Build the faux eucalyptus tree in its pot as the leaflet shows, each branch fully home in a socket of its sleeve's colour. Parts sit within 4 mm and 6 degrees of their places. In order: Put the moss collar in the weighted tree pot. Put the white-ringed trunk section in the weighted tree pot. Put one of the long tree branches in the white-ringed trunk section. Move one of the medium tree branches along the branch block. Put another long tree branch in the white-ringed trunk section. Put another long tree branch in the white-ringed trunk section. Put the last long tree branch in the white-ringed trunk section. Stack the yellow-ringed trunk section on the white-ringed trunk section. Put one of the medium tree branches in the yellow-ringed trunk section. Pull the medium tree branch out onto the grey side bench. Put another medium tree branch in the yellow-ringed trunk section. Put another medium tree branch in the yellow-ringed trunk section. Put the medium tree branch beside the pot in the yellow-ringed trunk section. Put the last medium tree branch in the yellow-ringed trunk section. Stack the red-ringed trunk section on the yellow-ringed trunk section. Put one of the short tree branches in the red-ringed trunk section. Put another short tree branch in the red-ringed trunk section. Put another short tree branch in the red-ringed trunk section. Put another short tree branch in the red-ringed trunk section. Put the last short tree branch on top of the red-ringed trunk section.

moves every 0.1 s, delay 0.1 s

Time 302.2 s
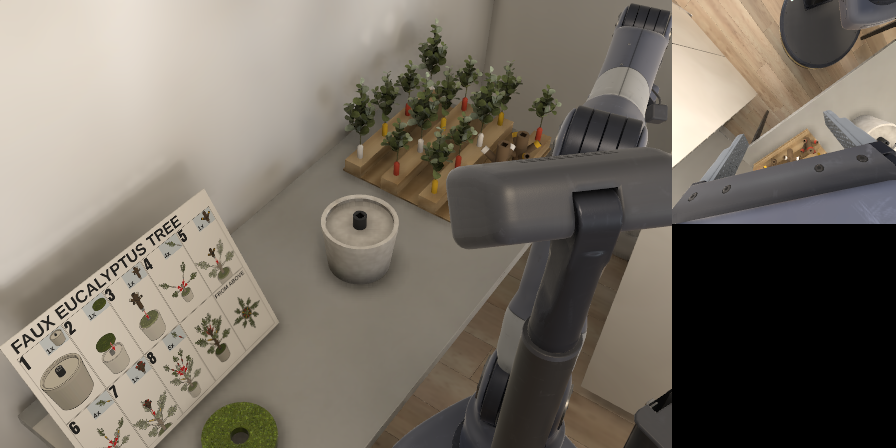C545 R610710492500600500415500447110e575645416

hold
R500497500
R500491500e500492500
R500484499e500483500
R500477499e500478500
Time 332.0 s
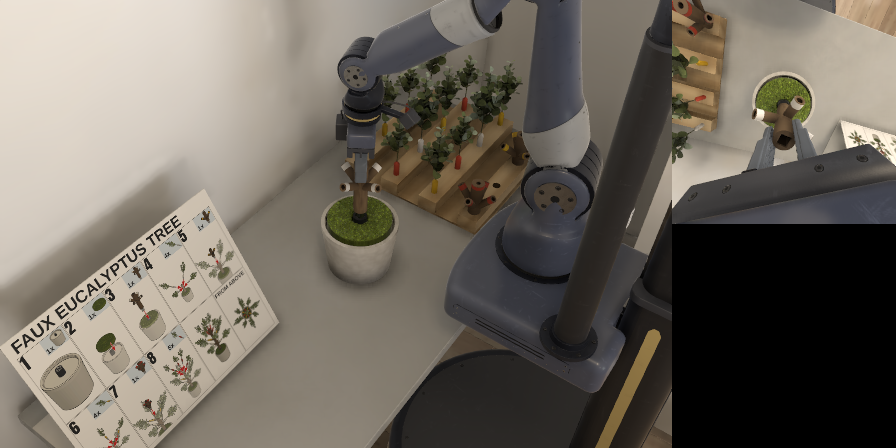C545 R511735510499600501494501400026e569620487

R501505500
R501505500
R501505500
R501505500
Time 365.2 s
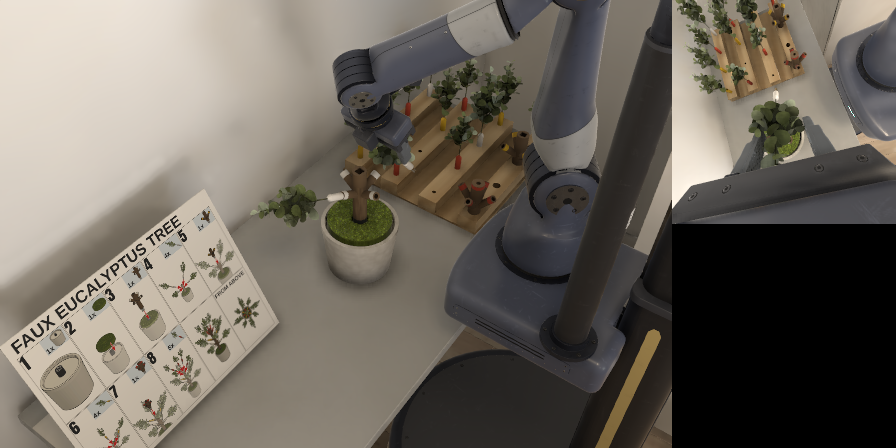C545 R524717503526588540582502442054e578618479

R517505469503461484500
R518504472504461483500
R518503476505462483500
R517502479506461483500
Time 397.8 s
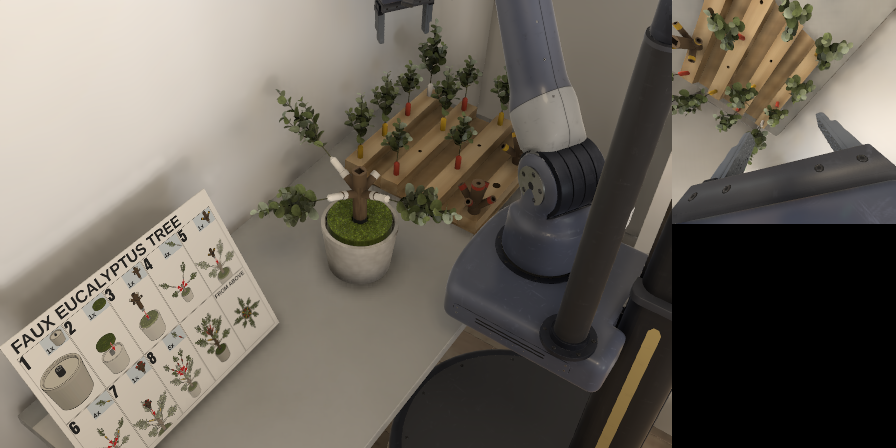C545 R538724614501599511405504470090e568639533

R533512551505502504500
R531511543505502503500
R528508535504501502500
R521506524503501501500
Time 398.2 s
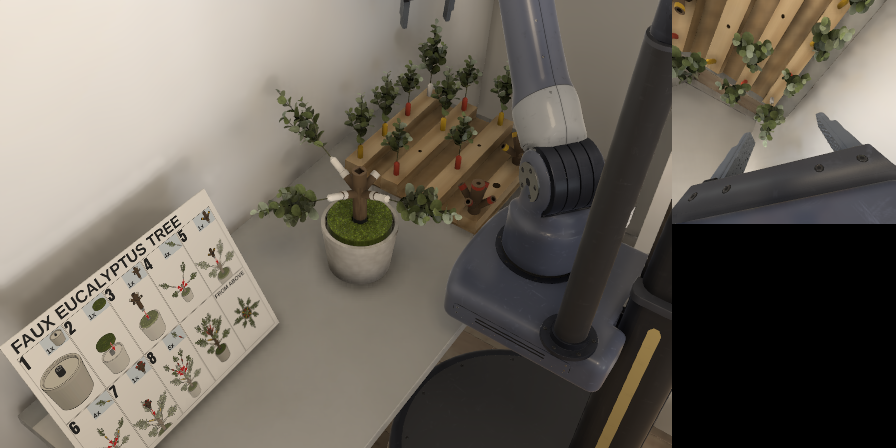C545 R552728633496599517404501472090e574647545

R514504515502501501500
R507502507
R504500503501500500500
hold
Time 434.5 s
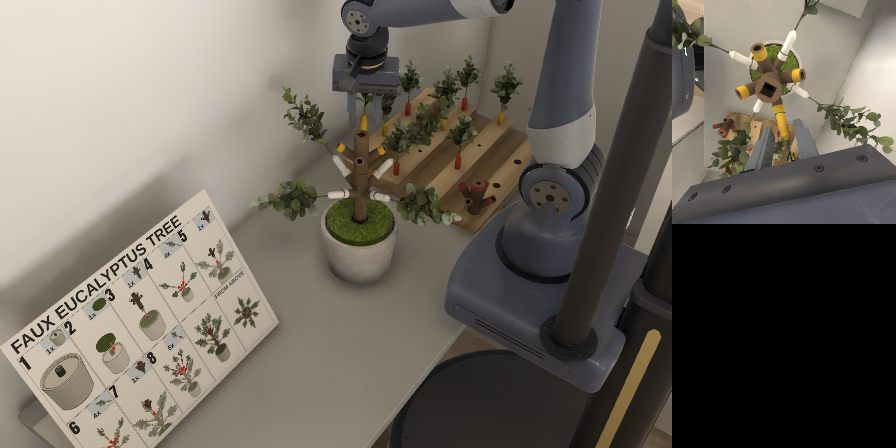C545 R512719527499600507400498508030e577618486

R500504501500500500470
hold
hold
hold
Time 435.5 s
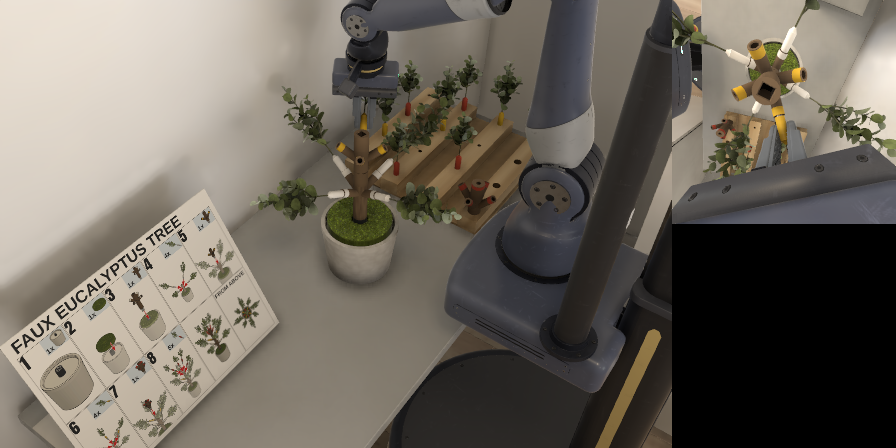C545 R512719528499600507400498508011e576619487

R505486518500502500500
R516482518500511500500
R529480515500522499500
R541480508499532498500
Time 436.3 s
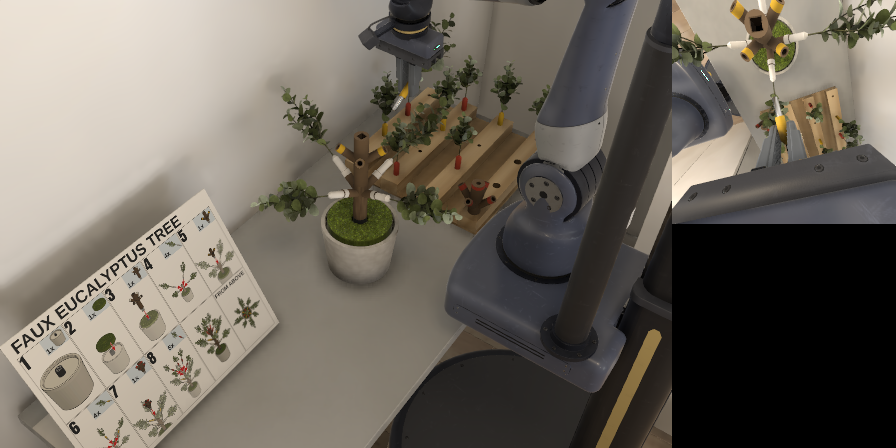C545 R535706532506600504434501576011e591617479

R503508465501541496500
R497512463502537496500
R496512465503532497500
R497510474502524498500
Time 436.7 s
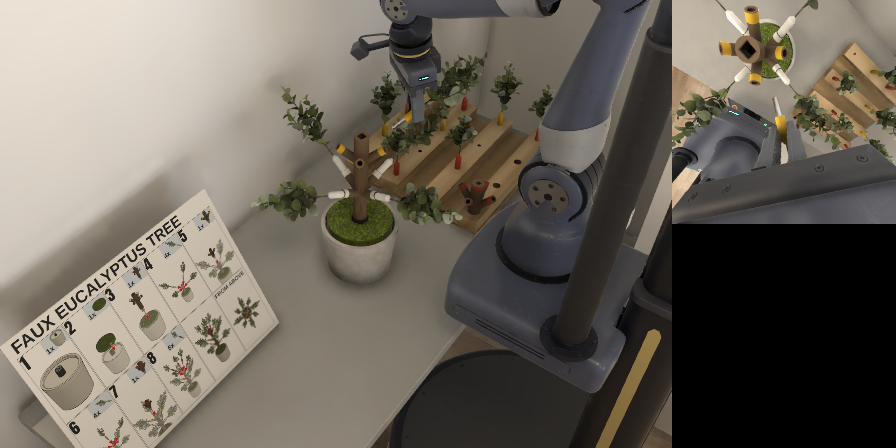C545 R534711516513599502484500599011e593617477

R499506483501516499500
R499503491501509499500
R500502496500504499500
hold
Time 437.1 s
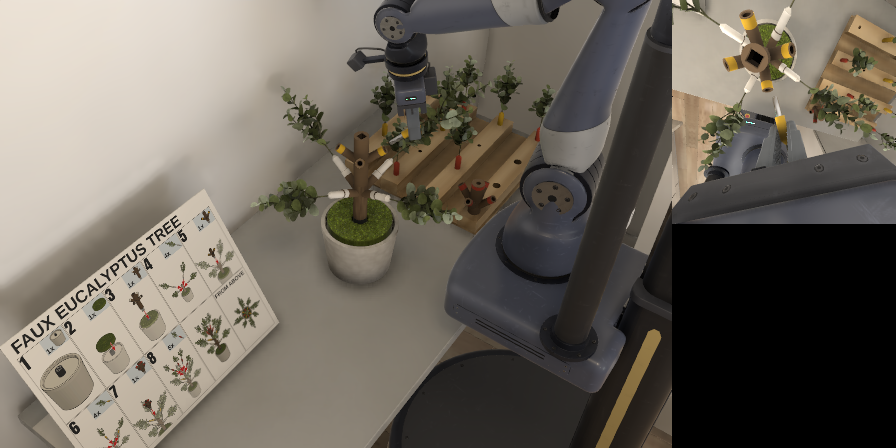C545 R534713511515599501500499600011e592617478

hold
hold
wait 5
R500500499501501499500
R500500498501502496500
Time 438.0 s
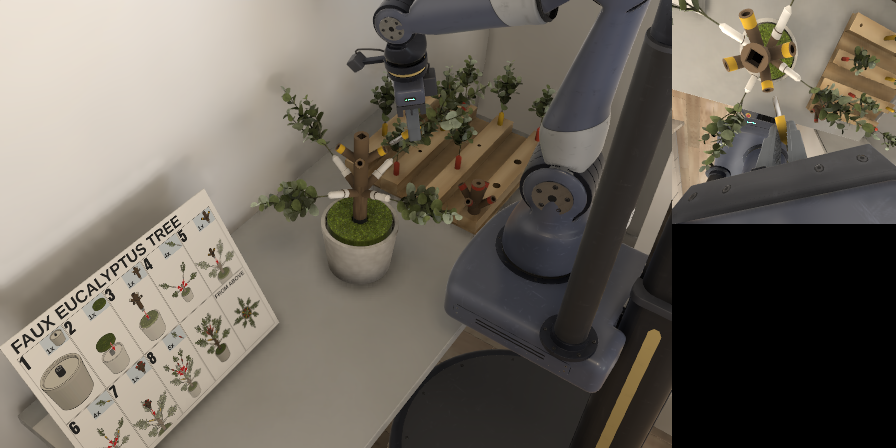C545 R534713511516599501501499600011e592617478

R499500497501502493500
R499500496501502492500
R499501496501502493500
R499501498501502495500
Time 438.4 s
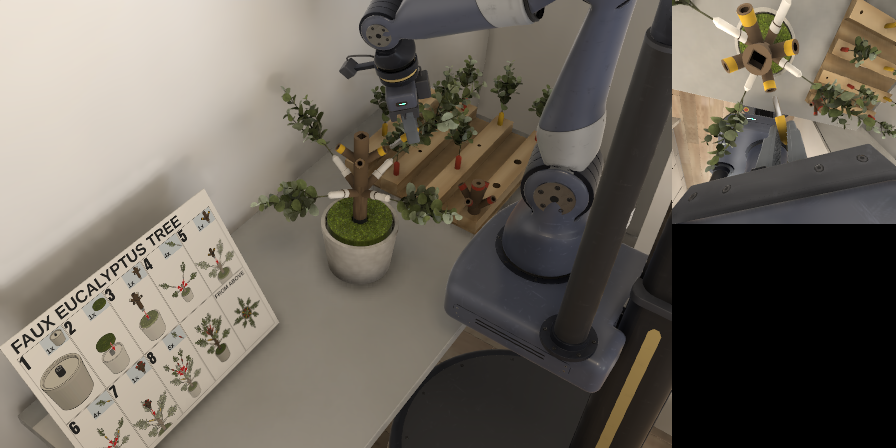C545 R533713509525597502504497600011e588617480

R499501499
R498502500500500499500
R498502500
R497502500
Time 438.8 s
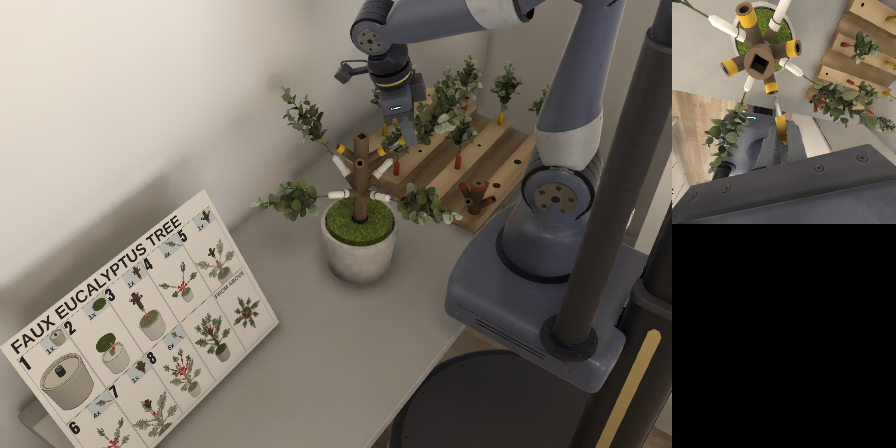C545 R532714509529596502505496600011e584617481

R498502500
R498502501
R501500500
R501500500
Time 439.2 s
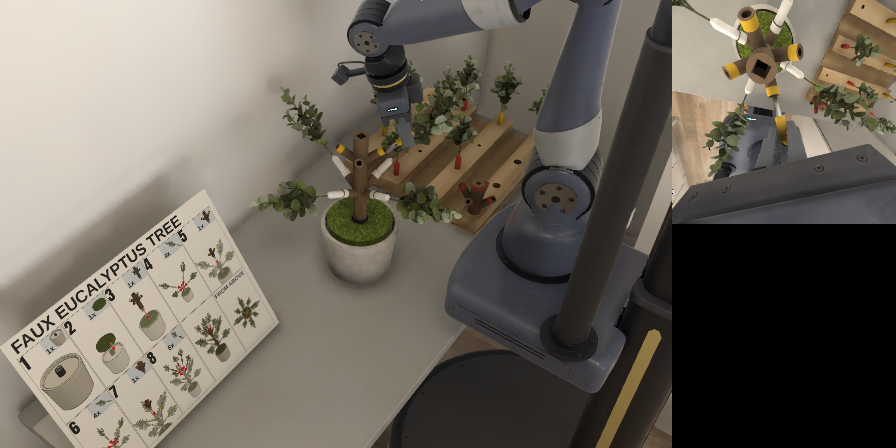C545 R532715509529596502505496600011e583617481

hold
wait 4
R502499501
R504497500
R504497500
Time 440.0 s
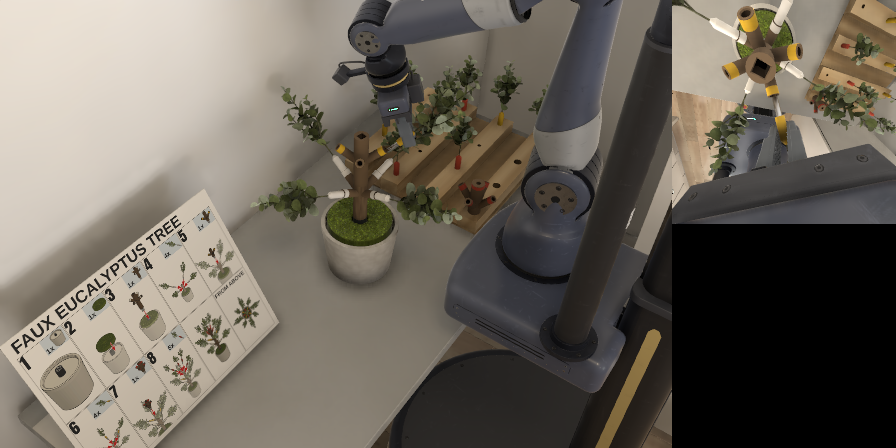C545 R532714509529596502505497600011e584617481

hold
R501500500
R502501500500501499500
R501502500
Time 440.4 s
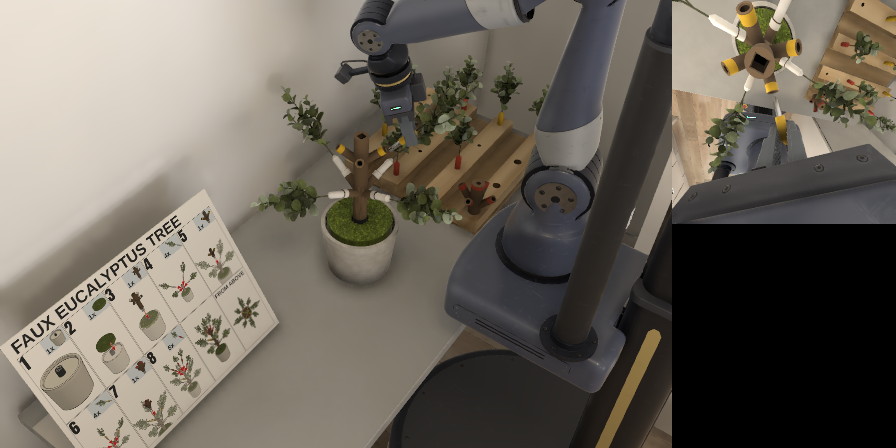C545 R533714509529596502505496600011e585617481

R499503500
R498502500
R498502501
R497502501
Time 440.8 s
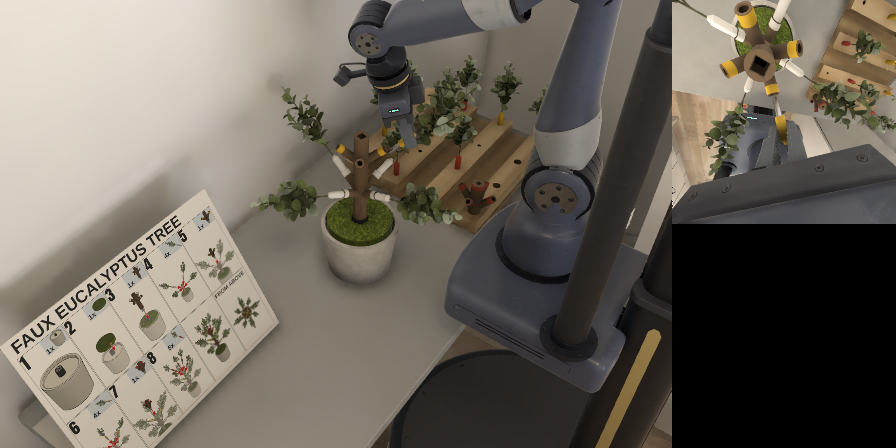C545 R532715509530596502505496600011e583617482

R497502501
R497503500
R497503500
R496503501
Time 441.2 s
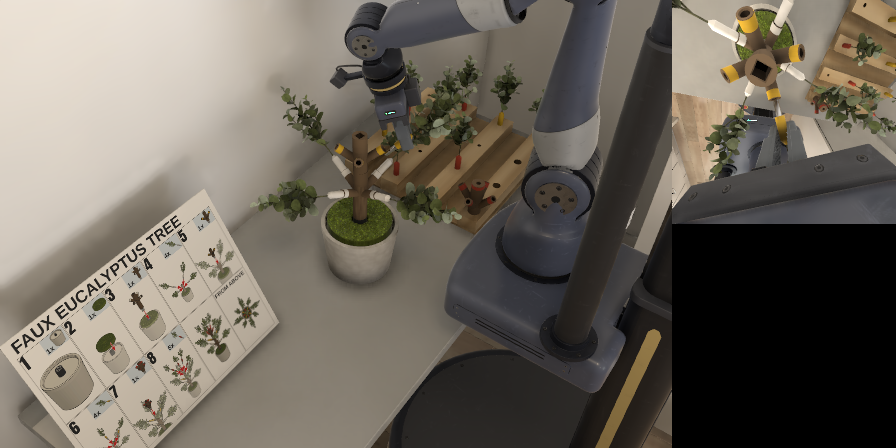C545 R531716509530596502505496600011e582618482

R496503501
R496503501
R496503501
R496504501
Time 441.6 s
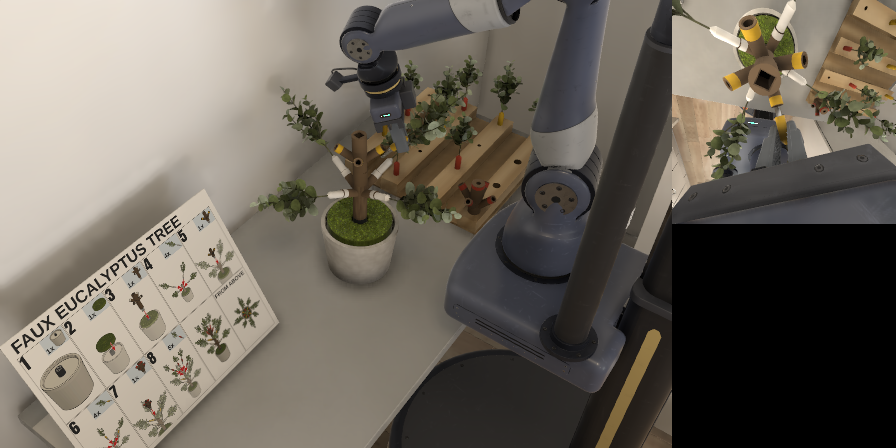C545 R529718509530595502505496600011e579618483

R496504501
R497503500
R497502500
R498502501
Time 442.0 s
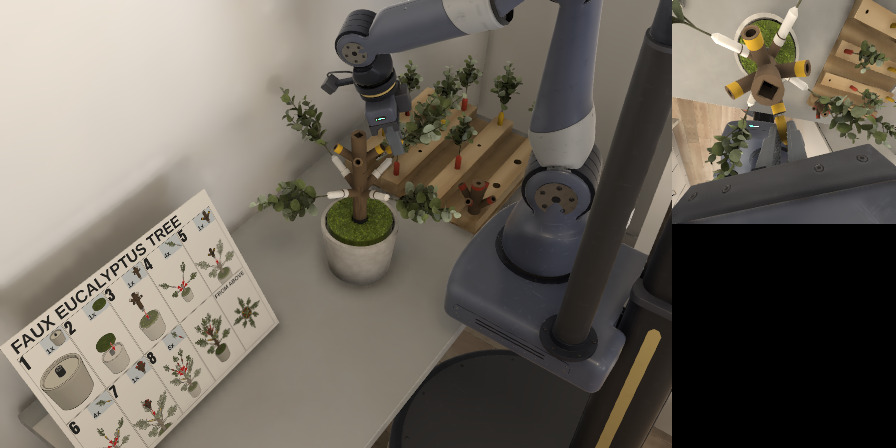C545 R527719509530596502505496600011e577618484

R498502501
R498502501
R501500500
hold
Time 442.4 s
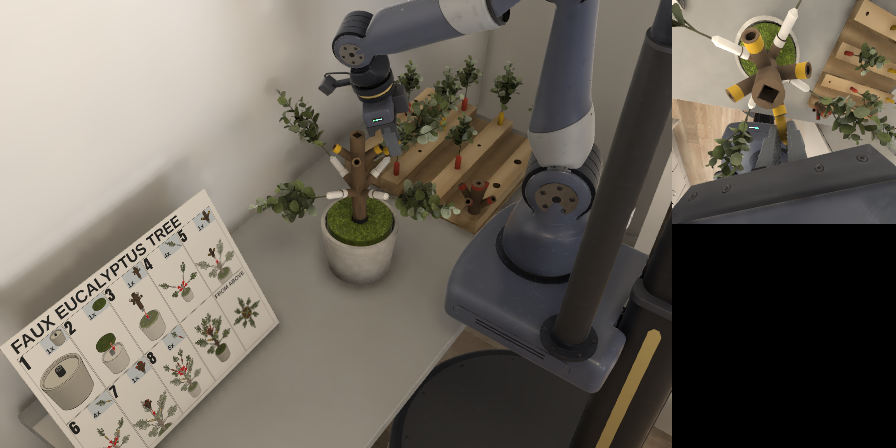C545 R526720509529596502505496600011e576618484

R501500500
hold
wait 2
R501500501500500500519
hold
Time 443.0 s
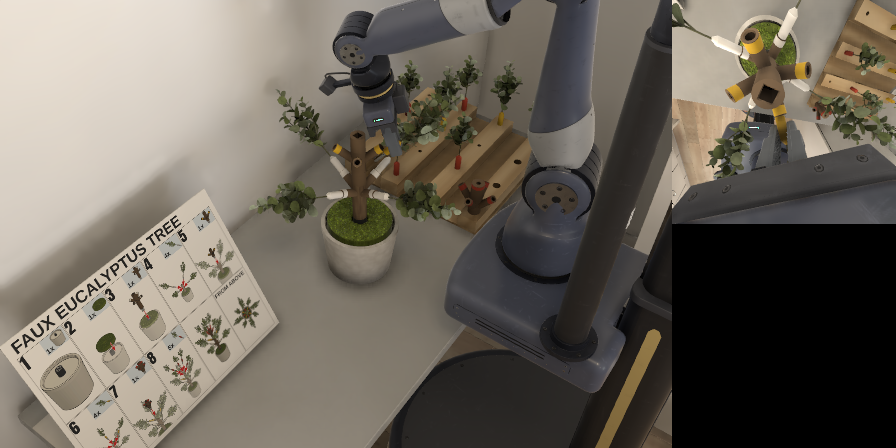C545 R526720509529596502505496600011e576618484

hold
R500499500
hold
R499495500
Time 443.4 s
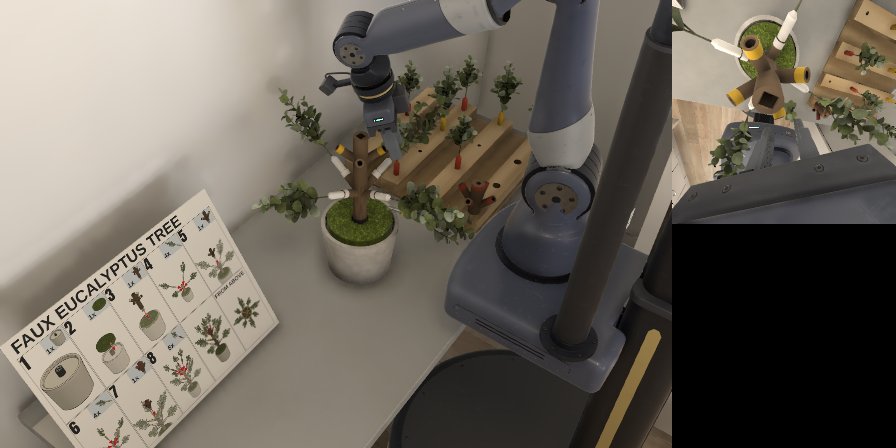C545 R526720510529596502505496600030e576618484

R497488500500500500540
R494478507500497501540
R490470518499493502540
R486478536497487503540
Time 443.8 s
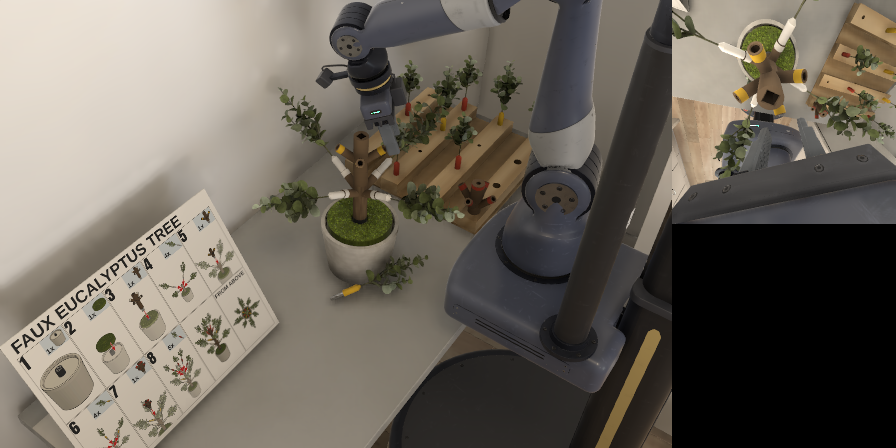C545 R525715510529596502504496600044e577618484

R484495552496481504537
R485510562497477505500
R487518565498477505500
R491523566499477504500
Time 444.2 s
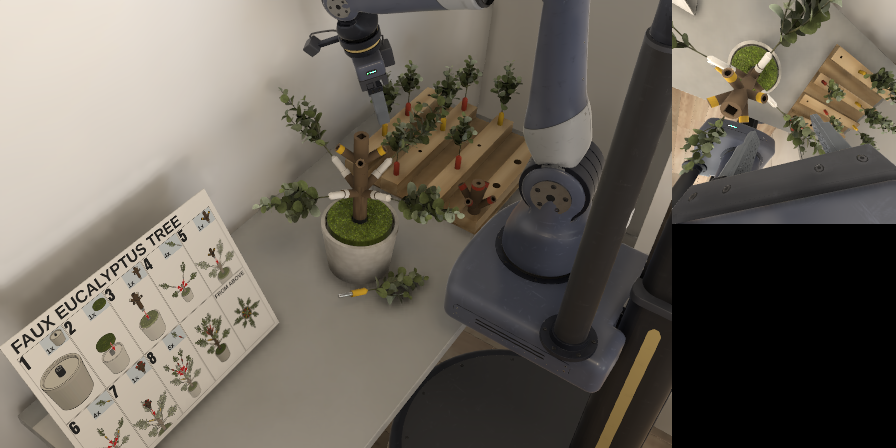C545 R518712534521598505474501596084e569621493

R496525565500477503500
R502525566501477502500
R506525565501477501500
R511526564502477501500
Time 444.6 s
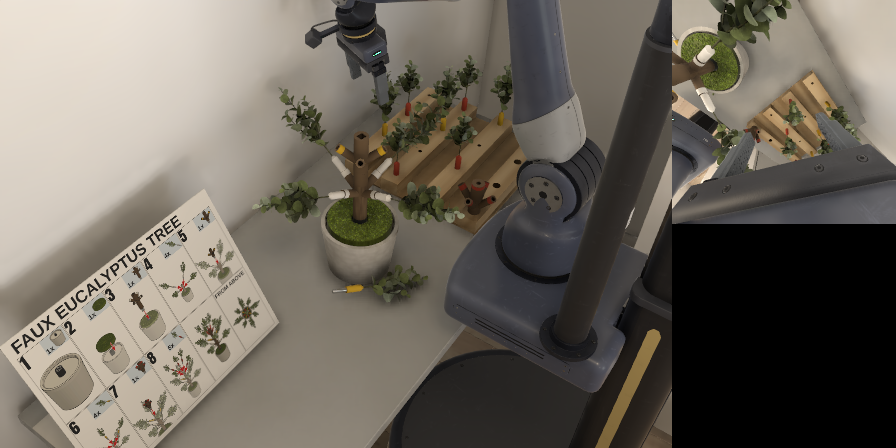C545 R516721559516598509447501585090e563625503

R515526562503478500500
R518524556503480499500
R519523550502482499500
R517517537502487499500
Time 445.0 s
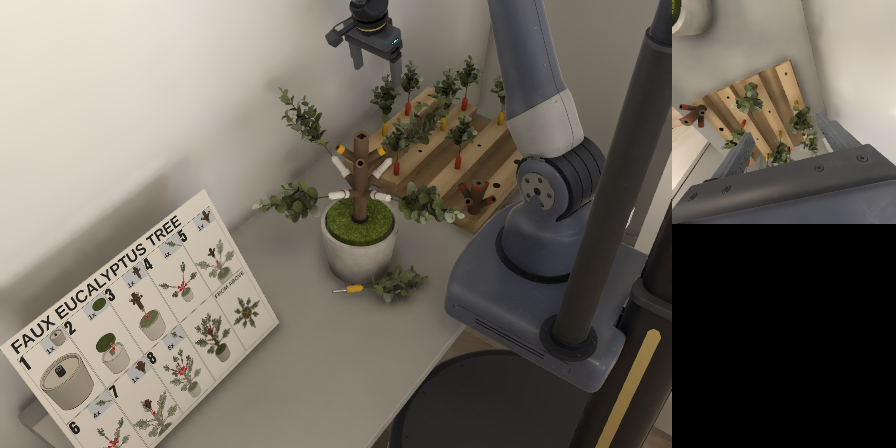C545 R522732585513598516423500563090e560632518

R513513526502490499500
R508507515502494500500
R505503507501497500500
hold
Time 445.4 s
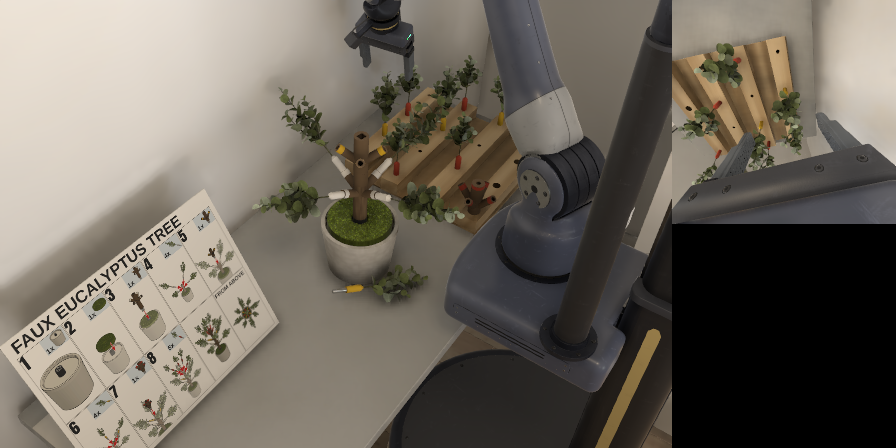C545 R528738598511597520414499550090e560636526

hold
hold
hold
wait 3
R501507500
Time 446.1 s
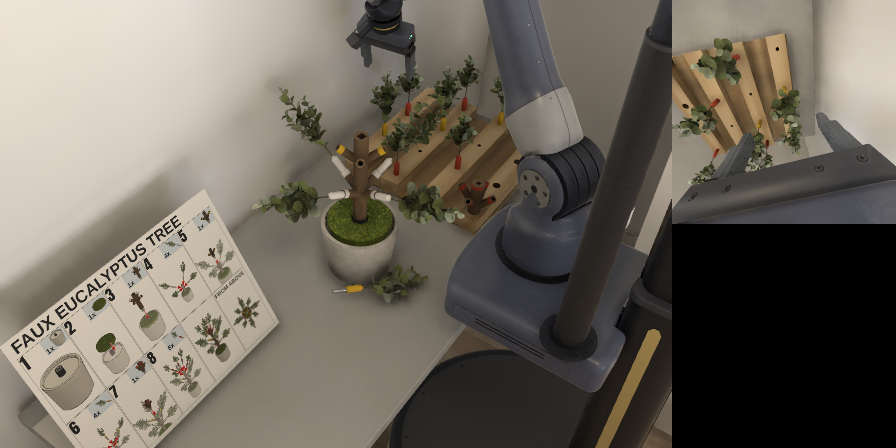C545 R528738598511597520413500550090e560636526

R502516502
R504528505
R505535507
R505537507
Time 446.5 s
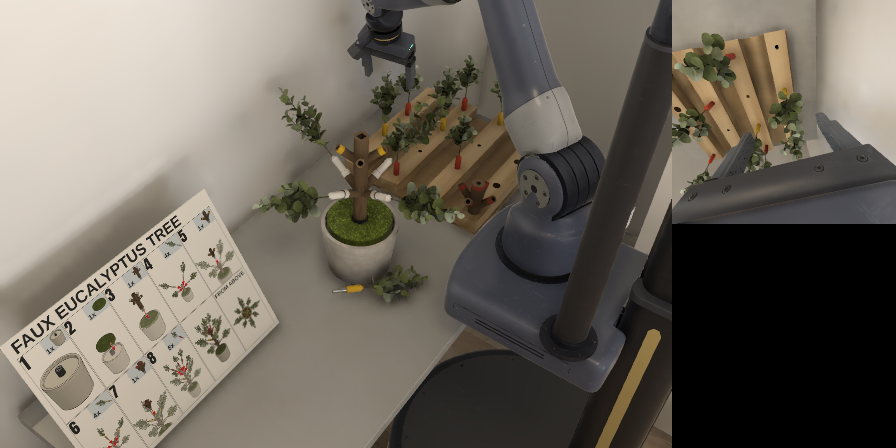C545 R529747600511597520413500550090e559639529

R504531506
R502520504
R501510502501500500460
R501503500500500500460
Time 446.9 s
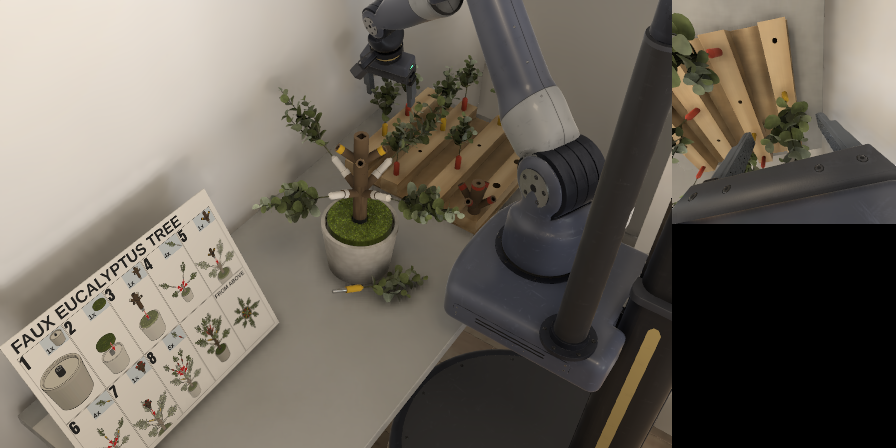C545 R530759602511597520413500550085e556646536

R501500499500500500460
R501499500500500500460
R501499499500500500460
R501499499500500500460
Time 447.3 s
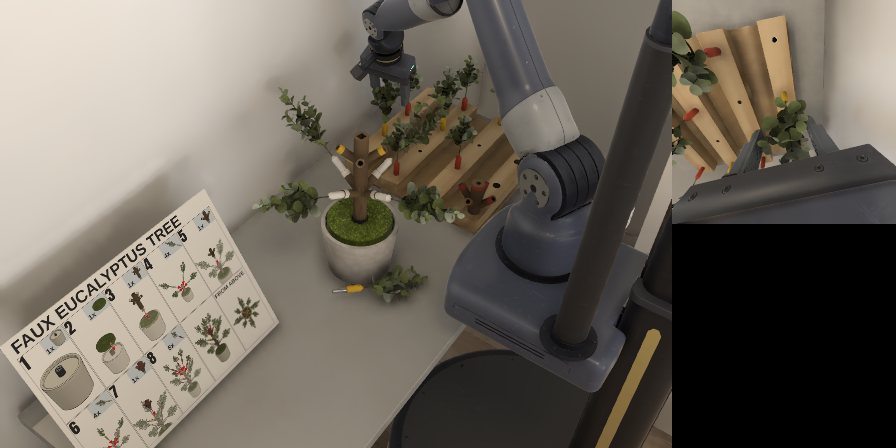C545 R530759602511597520413500550057e556646536

R501499499500500500490
R500496499500500500490
R500491499500500500490
R501483500
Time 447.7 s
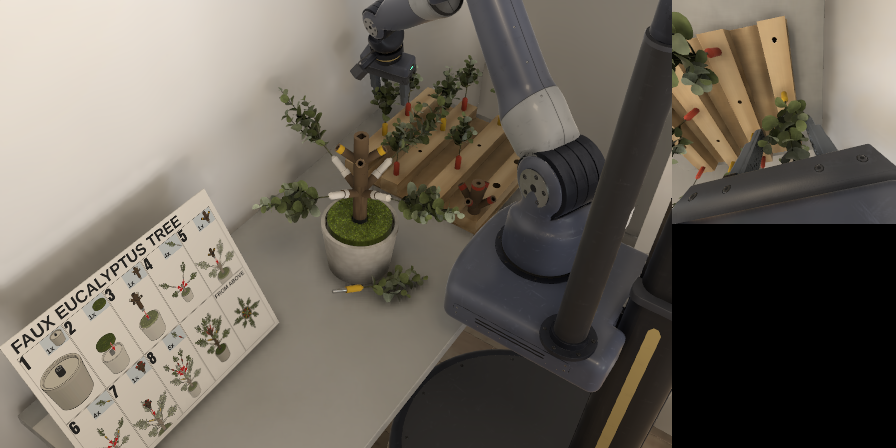C545 R530757602511597520413500550056e557645535

R500476499500499500500
R496466497497495501500
R489458494492491503500
R483450488488485506500
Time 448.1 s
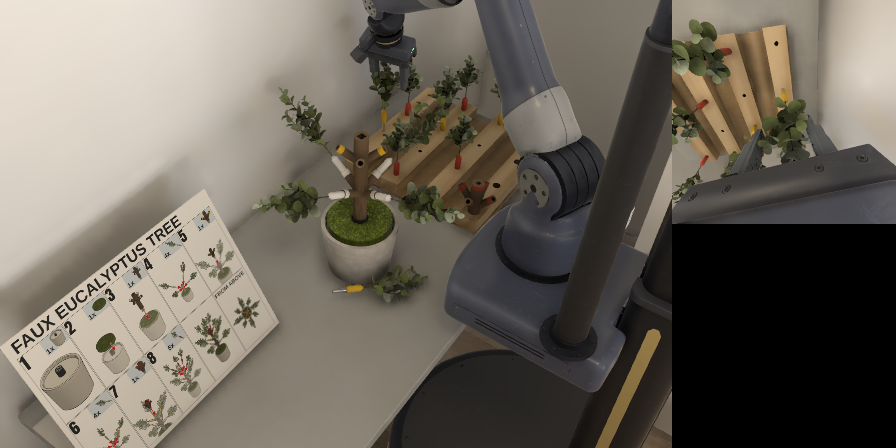C545 R528743601508598516410500544056e560640531

R478447481486480509500
R479449473485477511500
R482454465483475512500
R487460457482474513500
